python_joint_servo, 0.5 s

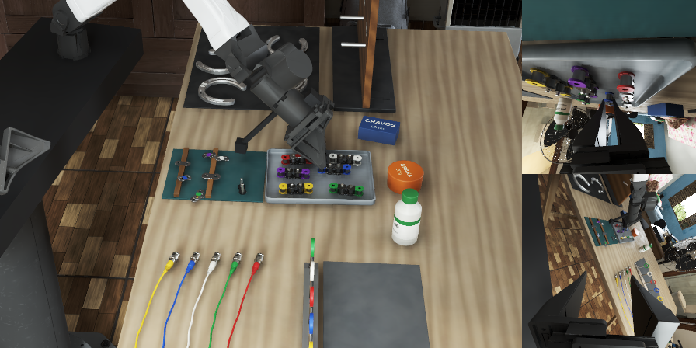R joints -17 -78 164 51 45 98, 218 -191 195, 67 53 -52, 72 -32 61, 75. L joints 21 52 81 -1 104 26, 632 107 27, 76 -3 -65, -12 98 -18, 14. Camera 835 -1192 1004, -19 77 -61, 97 24 0
right.servo_j([-0.303, -1.363, 2.864, 0.892, 0.793, 1.703])
right.gripper.move(0.075)
left.servo_j([0.363, 0.908, 1.415, -0.022, 1.819, 0.452])
left.gripper.move(0.014)

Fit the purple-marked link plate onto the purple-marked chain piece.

left.servo_j([0.360, 0.907, 1.422, -0.027, 1.810, 0.447])
left.gripper.move(0.029)
